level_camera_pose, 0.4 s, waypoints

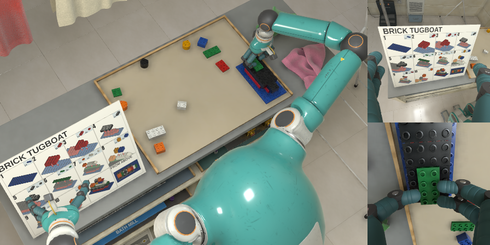R 352 1648 1173, -1 100 0, -84 0 -55, 20, tips 0 -19 130, 12 18 131, -12 18 131. L -254 1341 518, -22 58 78, 93 -11 35, 126, tips 0 75 145, 12 -74 147, -12 -74 147. Base. Camera 1720, 4 87 48, 100 -5 0
R588912543499600500416500445020t500500500i500500500m500500500 L436835379478558578593489535126t500500500i500500500m500500500 B500500500

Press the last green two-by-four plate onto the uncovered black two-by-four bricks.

R582909545498600499426497433062t500480511i500526516m500525516
